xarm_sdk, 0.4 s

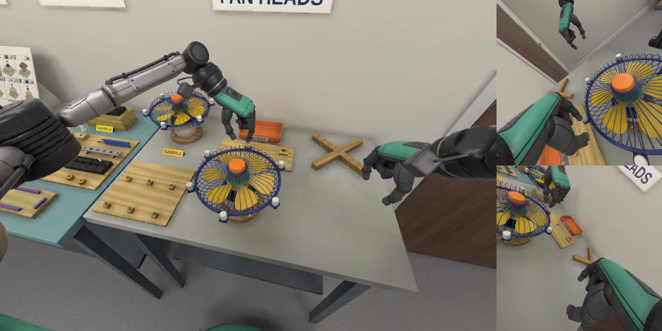R 427 -174 173, -1 0 -100, 91 42 -1, 32, tips 15 14 124, 15 79 125, 6 44 74, -10 40 66, -21 39 60. L 556 150 150, 0 -1 -100, -1 100 -1, 14, tips 15 -27 124, 15 -67 126, 6 -44 73, -10 -40 65, -21 -39 59. Base. Head 13 42. Camera 110 19 511, 68 17 -72, 22 -97 -1
right.set_servo_cartesian([427.2, -173.8, 172.5, -179.7, -0.2, 114.9])
right.set_gripper_position(287)
right.move_thumb(14.9, 14.1, 124.0)
right.move_index(15.4, 79.5, 125.4)
right.move_middle(6.4, 43.6, 74.0)
right.move_ring(-9.7, 40.2, 66.1)
right.move_little(-21.1, 38.7, 60.0)
left.set_servo_cartesian([556.2, 149.6, 150.4, -179.6, -0.1, -179.3])
left.set_gripper_position(121)
left.move_thumb(14.9, -26.6, 123.9)
left.move_index(15.0, -66.9, 125.7)
left.move_middle(6.5, -43.6, 73.3)
left.move_ring(-9.6, -40.2, 65.4)
left.move_little(-21.5, -39.1, 59.0)
base.move(0.0, 0.0, 0.0)
head.move(13.0, 42.1)

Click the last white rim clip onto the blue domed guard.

right.set_servo_cartesian([427.1, -174.1, 172.4, -179.7, -0.2, 114.9])
right.set_gripper_position(288)
right.move_thumb(14.8, 14.0, 124.0)
right.move_index(15.5, 79.7, 125.4)
right.move_middle(6.4, 43.2, 73.4)
right.move_ring(-9.7, 39.8, 65.9)
right.move_little(-20.8, 38.7, 60.0)
left.set_servo_cartesian([555.9, 151.9, 132.0, -179.7, -0.1, -179.3])
left.set_gripper_position(125)
left.move_thumb(15.0, -26.6, 123.9)
left.move_index(15.0, -67.6, 125.6)
left.move_middle(6.4, -43.7, 73.9)
left.move_ring(-9.6, -40.2, 65.9)
left.move_little(-21.3, -39.1, 59.1)
base.move(0.1, 0.1, 0.0)
